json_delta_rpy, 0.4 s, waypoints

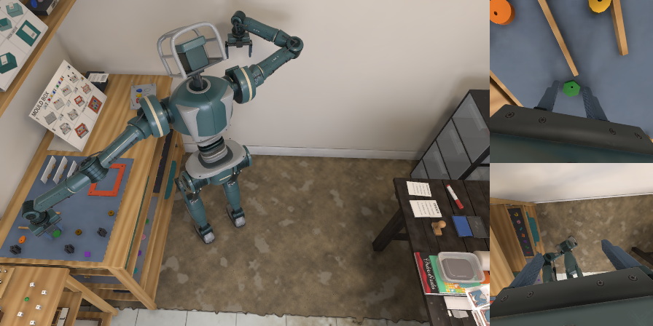R 331 -357 287, 1 1 -100, -39 -92 -1, 110. L -59 789 25, -1 0 -100, 34 -94 0, 45. Base. Camera -1011 366 1402, 51 -29 -81, -49 -87 0

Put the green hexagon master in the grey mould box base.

{"right": {"position": {"x": 0.0, "y": -0.1, "z": -0.1}}, "left": {"position": {"x": -0.9, "y": 0.3, "z": -2.6}, "rotation": {"roll": 0.1, "pitch": 0.1, "yaw": 0.0}}, "base": {"forward": -0.2, "left": 0.1, "turn_left": 0.0}}
